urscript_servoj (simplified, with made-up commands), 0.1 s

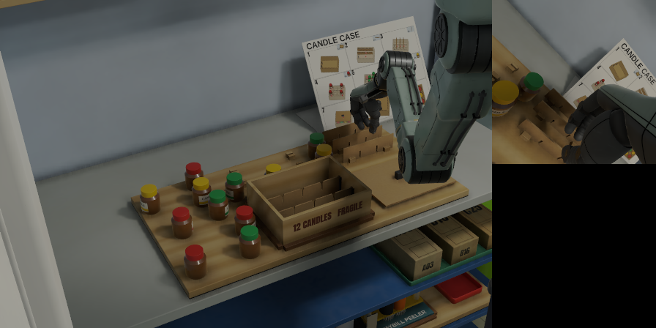R joints 42 25 82 9 -70 -30, 592 -416 945, -5 -15 -99, 96 -27 -1, 17, tips 19 38 148, 31 74 150, 8 74 149, -13 48 79. Torso joints 754. Base. Camera -394 895 1860, 64 -55 -54, -68 -74 -5
servoj([0.7398, 0.4295, 1.4291, 0.1616, -1.2216, -0.5227])
rq_move(217)
set_thumb([0.019, 0.038, 0.148])
set_index([0.031, 0.074, 0.150])
set_middle([0.008, 0.074, 0.149])
set_ring([-0.013, 0.048, 0.079])
set_torso([0.754])
set_base([0.000, 0.000, 0.0000])

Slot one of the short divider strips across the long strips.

servoj([0.7461, 0.4368, 1.3628, 0.1669, -1.1515, -0.5417])
set_ring([-0.013, 0.049, 0.079])
set_base([0.000, 0.000, -0.0001])
